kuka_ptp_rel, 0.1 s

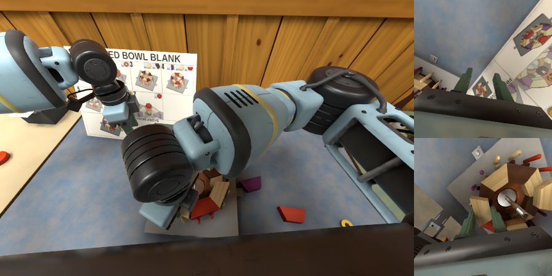R joints 118 3 -88 120 88 -92 -123, 297 51 88, 0 1 -100, 86 -51 0, 33. L joints 130 41 -101 101 96 -85 -20, 526 205 102, 0 1 -100, 98 19 0, 47. Torso joints 355. Base. Head -4 53. Camera 206 -5 457, 60 -4 -80, -7 -100 0

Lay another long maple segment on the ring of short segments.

R: PTP_REL {A1 -0.18, A2 0.00, A3 -0.28, A4 0.21, A5 -0.30, A6 0.15, A7 0.21}
R: GRIP(0.0)
